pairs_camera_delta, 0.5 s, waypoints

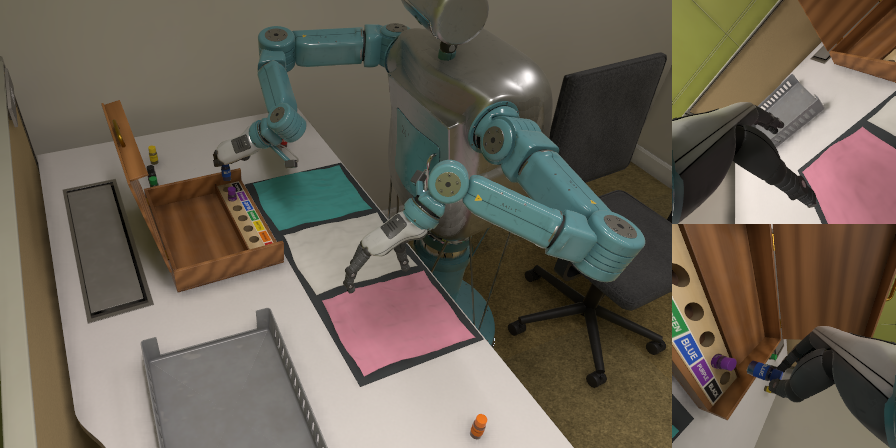R -272 -153 1413, -40 15 91, -86 28 -42, 6, tips 15 32 124, 15 61 125, 7 45 63. L 77 92 1060, -5 76 65, 91 -24 35, 96, tips 15 12 123, 21 -106 124, 4 -106 125. Base. Camera 955, 5 -76 -65

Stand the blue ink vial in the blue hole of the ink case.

R: position x=+27 y=+45 z=-17 rotation rx=+9.9 ry=-6.1 rz=+0.4 grip=-6 thumb thumb_x=+1 thumb_y=+12 thumb_z=-4 index index_x=+2 index_y=-12 index_z=-4 middle middle_x=+0 middle_y=+0 middle_z=+0 | L: position x=+0 y=+0 z=+0 rotation rx=+0.1 ry=+0.0 rz=+0.0 | base forward=+0 left=+0 turn_left=+0.0
